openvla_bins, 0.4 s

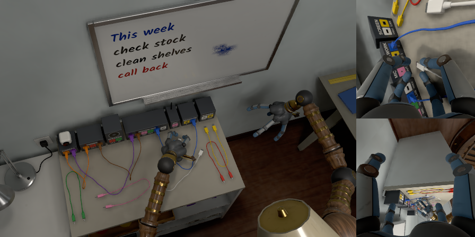R 462 28 1892, -53 45 72, -51 50 -70, 195, tips 0 -110 179, 109 0 179, 0 109 179, -109 0 179. L 5 118 1894, 22 -37 90, 51 83 21, 41, tips 0 30 179, 31 0 179, 0 -31 179, -30 0 178. Base. Camera 1755, 4 -47 -88

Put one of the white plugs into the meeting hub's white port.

128 128 128 128 128 128 255 128 128 128 128 128 128 128 128 128 128 128 128 128 129 130 128 128 128 38 128 122 128 121 128 128 128 133 128 135 128 128 128 128 128
